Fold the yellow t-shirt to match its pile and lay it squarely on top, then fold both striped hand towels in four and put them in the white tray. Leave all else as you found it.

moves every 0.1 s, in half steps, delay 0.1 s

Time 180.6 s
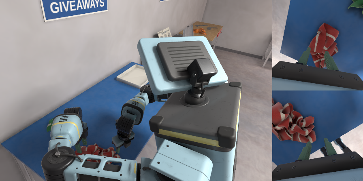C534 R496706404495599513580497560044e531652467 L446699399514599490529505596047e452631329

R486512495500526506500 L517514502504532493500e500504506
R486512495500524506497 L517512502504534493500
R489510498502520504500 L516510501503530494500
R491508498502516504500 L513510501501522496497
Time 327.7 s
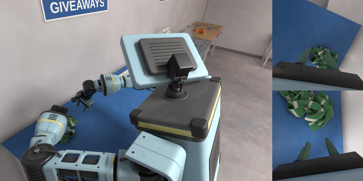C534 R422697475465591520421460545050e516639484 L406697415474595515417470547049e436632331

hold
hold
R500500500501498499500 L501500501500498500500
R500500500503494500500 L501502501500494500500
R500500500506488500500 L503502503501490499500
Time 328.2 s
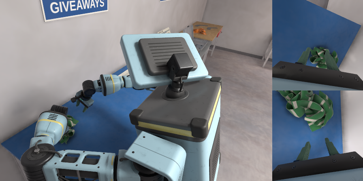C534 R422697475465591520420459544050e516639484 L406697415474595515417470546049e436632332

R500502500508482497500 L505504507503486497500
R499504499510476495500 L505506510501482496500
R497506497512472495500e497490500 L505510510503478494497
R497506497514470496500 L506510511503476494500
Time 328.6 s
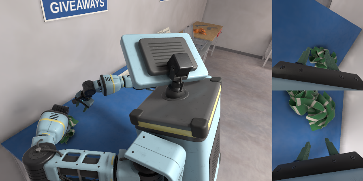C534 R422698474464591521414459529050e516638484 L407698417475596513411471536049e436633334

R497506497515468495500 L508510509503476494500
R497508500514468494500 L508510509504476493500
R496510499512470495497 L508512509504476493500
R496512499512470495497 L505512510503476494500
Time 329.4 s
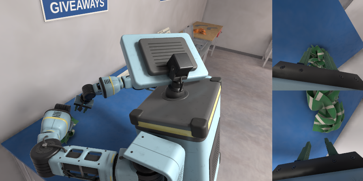C534 R420702474461589523409465479047e515638482 L409703421480598510402480500043e438637341

R494514497512472495500 L506514508503476494500
R494516497514472494500 L505514507505476494500
R494516497515472495500 L503514508505476494496
R493516499514472496500 L503516508503476494500
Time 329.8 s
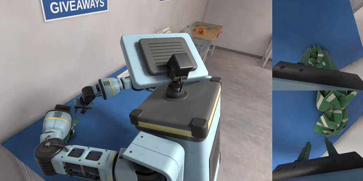C534 R419705473461589523413472460047e514639481 L411706423483598509402485485043e438639343

R493516499512472495500 L505516507503476494496
R493520499512472495500 L505516507505476494500
R491522498515472495500 L505518507505476494500
R489524498515472495500 L505520507504476493500
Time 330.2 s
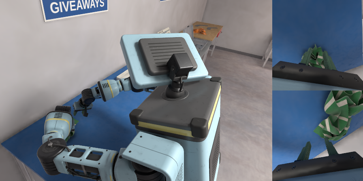C534 R418709473459588523424481438047e512641478 L411710424486599509407490465038e440642346

R487526499515472495500 L502520507504476493497
R487528502514470494500 L502522507505474494500
R486528501514472494500 L503522505505476494500
R487524499512476495500 L502518504504480496500e505506507
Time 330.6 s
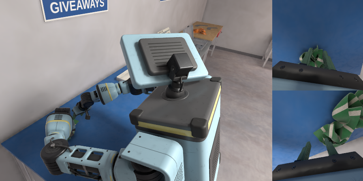C534 R415714473458587524437491423047e511643475 L412714426490599510414496450035e441645347

R491520498511480497500 L502514504503484497500e503502505
R494512500508486497500 L502510504501488499500
R497510503504492498500 L501508501501492499500
R497502500
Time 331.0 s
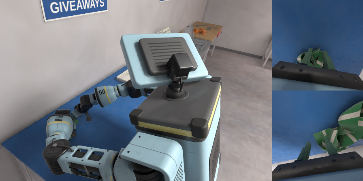C534 R413718473457587524449499414047e509645470 L413717427491599511421499439035e442646349

hold
hold
hold
R500502500 L500504500
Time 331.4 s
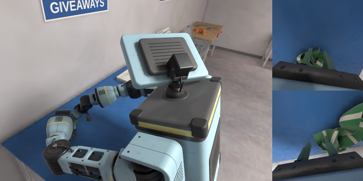C534 R413719473456587524451500413047e509645470 L413717427491599511422500438035e442646349

R500502500500500500497 L499508499
R500502500 L499512499
R500502503 L500512500500500500497
R500504503 L500512500
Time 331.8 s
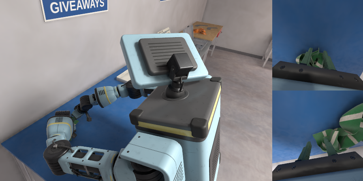C534 R413719473456587524451500413044e509646470 L412720426491599511422500438032e442648349

R501506501 L499512501
R500506500 L499510501
R500506500 L500508500
R500504500 L500508500
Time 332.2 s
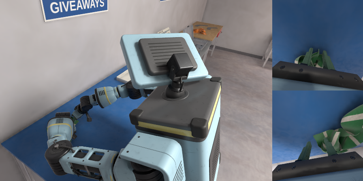C534 R413720473456587524451500413044e509646469 L412722427491599511422500438032e443649350

R500506500 L500508500
R499506501
R499506501 L500502500500500500480
R499506501
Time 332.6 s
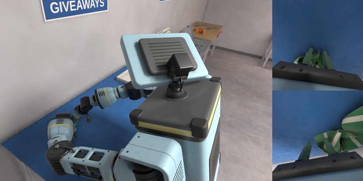C534 R413721474457587524451500413044e509647468 L412723427491599511422500438025e443649350

R499508501 L500502500500500500475
R499506501
R499506501
hold
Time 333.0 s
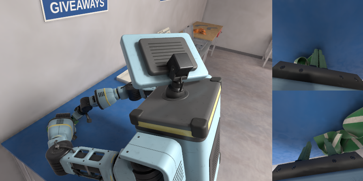C534 R413723474456587524451499413044e509648468 L412723427491599511422500438002e443649350

hold
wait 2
R497502500
R496504502
R497506500
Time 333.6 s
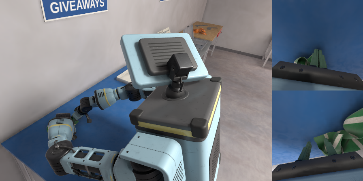C534 R413723474456587524451500413044e509648467 L412723427491599511422500438002e443649350

R497506503
R499506501
R497506500500500500494
R496504502
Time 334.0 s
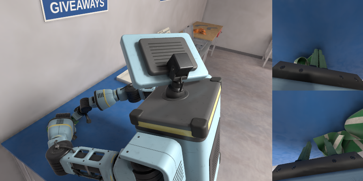C534 R412724474456587524451500413044e508649465 L412723427491599511422500438002e443649350

R497504500
R499506501
R499506501500500500496 L500500500
hold
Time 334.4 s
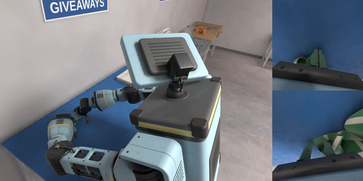C534 R411725474456587524451499413038e508650463 L412723427491599511422500438002e443649350

R501506501501500499496
hold
R500508503501502499494
hold
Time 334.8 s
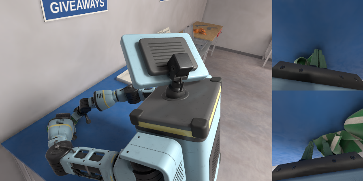C534 R411725474456586524451500413024e507650462 L412723426491599511422500438002e443649350

hold
hold
R503508503500500500496
hold
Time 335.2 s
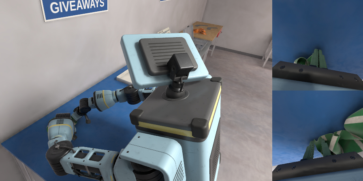C534 R411725474456586525450500413024e507650461 L412723426491599511422500438002e443649350

R503508503
R503508503500500497500
R503508503500500497496
hold
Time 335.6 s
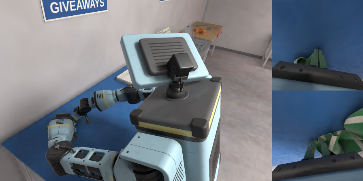C534 R411725475456586524450499413017e507650462 L412723426491599511422500438002e443649350

hold
hold
R501508501501500499495
hold
hold
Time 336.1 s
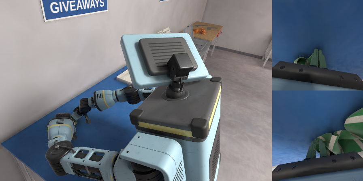C534 R411725475456586525451500413012e507650461 L412723426491599511422500438002e443649350

hold
R503508500499500499497
hold
R503510503
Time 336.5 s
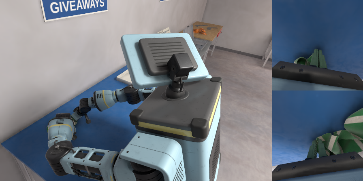C534 R411725475456586524451499413008e507650462 L412723426491599511422500438002e443649350

R503510503501500499500
R504508501501500499497
hold
R501510501499500499505
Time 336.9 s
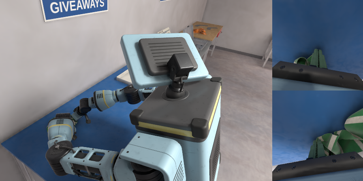C534 R411725475456586525451500413003e507650462 L412723426491599511422500438002e443649350

hold
R503508500500500497495
hold
hold
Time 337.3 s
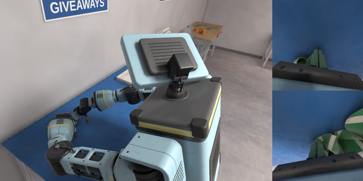C534 R411725475456587525451500413002e507650461 L412723426491599511422500438002e443649350

R503510500500502500500
hold
hold
hold
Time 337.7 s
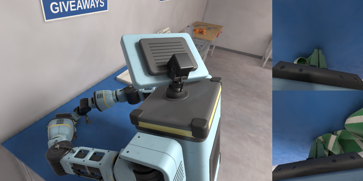C534 R411725475456586525450500413002e507650461 L412723426491599511422500438002e443649350

R503508500
hold
R503510500
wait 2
R503502500 L499494499500502500500
R506494500499502499500 L499486499
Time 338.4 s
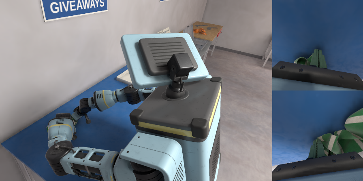C534 R411725475456586525450500413002e507650462 L412723426491599511422500438002e443649350

R508476500497506500500 L497474497500504500500
R513454501494508500500 L498462496500508500500
R518438500492512500500 L495446493499512501500
R523430502492514500500 L495438490497514500500
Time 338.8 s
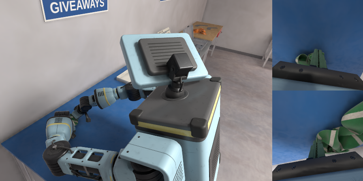C534 R413718475457587525446497416002e510645472 L412716426491599512419500442002e441645347

R524430503489516501500 L495436490497516500500e486462485
R523432504487518499500 L494436489499516501500e486460482
R524436506486520501500 L494438489497518503500
R526438507483522501500 L494442489497520503500
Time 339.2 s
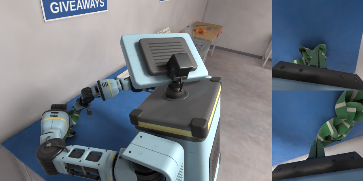C534 R418703475459589523436490424002e514637482 L410702423491599511413498451002e438637343

R529442510480524501500e523468540 L494446489496524504500
R529444510479526503500 L491444489496524504500
R530448511479526503500 L491446489496524504500
R531448514476528503500 L491446489495526506500
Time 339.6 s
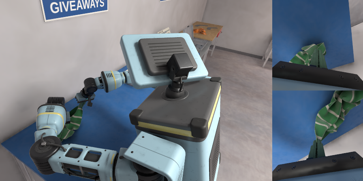C534 R424691477461591517424479439002e520631490 L409690421490599510406494467002e437632340

R529448515475528501500 L491448489495526506500
R528448514475528501500 L491448489495526506500
R528448514476526503500 L489448488496524504500
R528450514477526501500 L491448489496522504500e498466493
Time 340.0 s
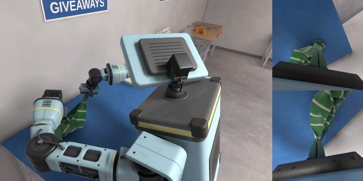C534 R430679480462592508414468461002e526628497 L407678419487599509402488486002e436626339

R525450514477526501500 L492448491496520504500
R521448513477524501500 L491446492496520504500
R519450515477524498500 L492450491496518504500
R519448512477524498500e518478513 L491448492497518506500
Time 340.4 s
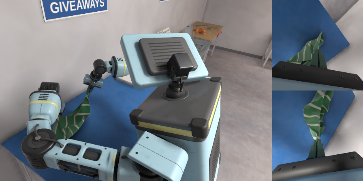C534 R435670483462592501409463480002e530626501 L405668417485599509401485500002e436621338

R519450512479524500500e519478515 L491446492497518506500
R519448512479522500500 L493446493499516504500
R518452513477524498500 L493448493499516504500
R516450515477524498500 L493448493499516504500
